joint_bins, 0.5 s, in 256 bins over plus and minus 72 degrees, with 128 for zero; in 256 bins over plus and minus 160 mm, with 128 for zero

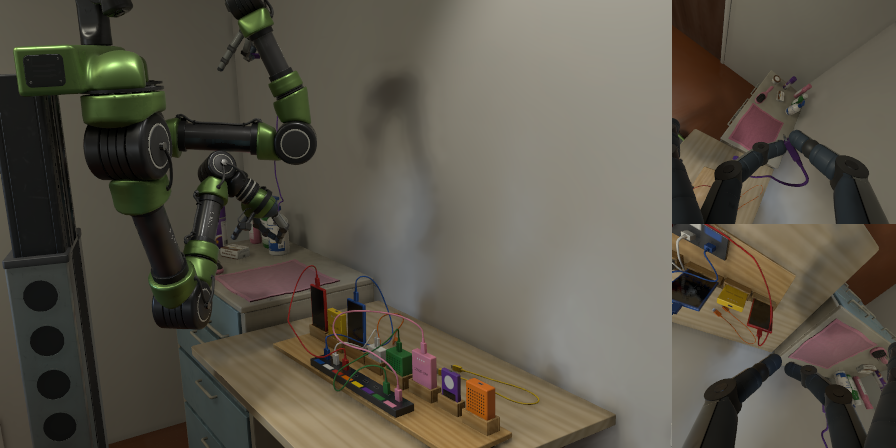R joints -64 17 124 -48 -108 -99, 384 184 315, 31 42 -85, -81 58 -1, 49, tips 0 -11 146, 12 103 128, -12 7 147. L joints -12 76 127 95 106 -59, 379 364 766, -11 73 -68, 71 53 46, 50, tips 0 14 145, 12 -103 128, -12 -3 143. Torso joints 628. Base. Camera 147 -1555 748, 22 95 -23, 97 -23 -5

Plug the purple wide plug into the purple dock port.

128 128 128 128 128 128 100 128 128 128 128 128 128 128 128 128 128 128 128 128 128 128 72 128 128 128 128 128 128 128 128 128 128 128 128 128
